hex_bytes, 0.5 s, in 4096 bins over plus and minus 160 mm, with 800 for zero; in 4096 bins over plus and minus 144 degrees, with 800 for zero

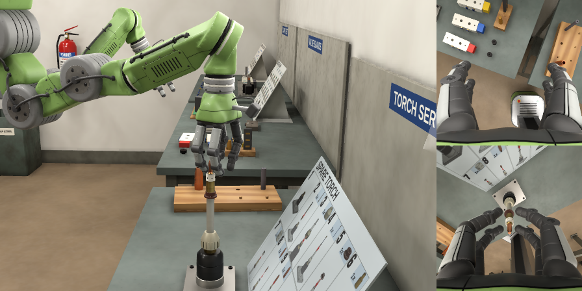R 2 305 973, -1 100 0, -54 0 -84, 21, tips 18 -18 147, 18 18 147, -18 18 146, -18 -19 146. L -189 268 1747, 44 89 14, 30 0 -95, 126, tips 18 74 147, 18 -74 147, -18 -74 147, -18 74 147. Base. Camera 1363, 0 26 97, 100 -1 0

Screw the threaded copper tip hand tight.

7FC7CF8017FC80073DD60800800800800800800800800800800800800800800800800800800000800800800800800800800800800800800800800800800
